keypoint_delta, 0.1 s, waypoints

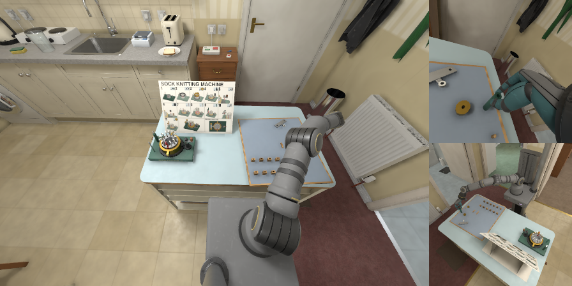R 548 624 563, -18 97 18, 69 0 73, 4, tips 13 27 104, 13 51 105, 5 36 61. Base. Camera 699, 0 81 58, 100 0 0

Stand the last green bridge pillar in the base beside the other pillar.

R500496500503499503497499497t501516495i502486495m500500496 B500500500
